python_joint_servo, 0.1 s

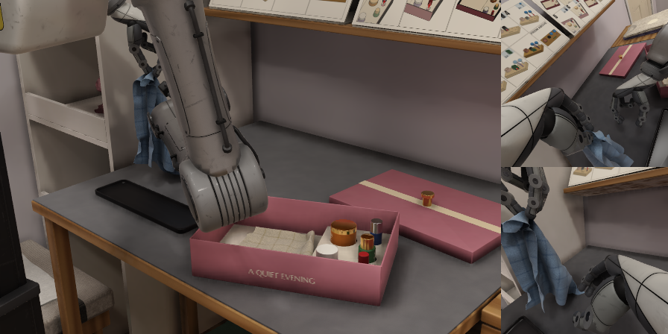R joints 1 16 -50 108 -3 -43 68, 467 43 113, 2 62 -78, 100 5 6, 34, tips 15 26 134, 26 76 135, 7 76 135, -11 43 71. L joints 30 56 -56 138 31 -67 42, 484 142 267, 1 0 -100, -76 64 -1, 0, tips 18 -45 133, 26 -59 135, 6 -58 134, -11 -46 60. Torso joints 924. Base. Camera -557 -818 595, 77 52 -37, 55 -83 -3
right.servo_j([0.023, 0.285, -0.879, 1.878, -0.060, -0.750, 1.190])
right.gripper.move(0.034)
right.move_thumb(0.015, 0.026, 0.134)
right.move_index(0.026, 0.076, 0.135)
right.move_middle(0.007, 0.076, 0.135)
right.move_ring(-0.011, 0.043, 0.071)
left.servo_j([0.531, 0.979, -0.985, 2.407, 0.535, -1.164, 0.730])
left.gripper.move(0.000)
left.move_thumb(0.018, -0.045, 0.133)
left.move_index(0.026, -0.059, 0.135)
left.move_middle(0.006, -0.058, 0.134)
left.move_ring(-0.011, -0.046, 0.060)
torso.move(0.924)
base.move(0.000, 0.000, 0.000)

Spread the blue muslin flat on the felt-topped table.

right.servo_j([-0.049, 0.172, -0.842, 1.820, -0.093, -0.679, 1.248])
right.gripper.move(0.035)
right.move_thumb(0.014, 0.025, 0.133)
left.servo_j([0.531, 0.979, -0.985, 2.406, 0.535, -1.163, 0.729])
left.move_thumb(0.018, -0.053, 0.131)
left.move_index(0.025, -0.054, 0.133)
left.move_middle(0.006, -0.054, 0.132)
left.move_ring(-0.012, -0.047, 0.061)
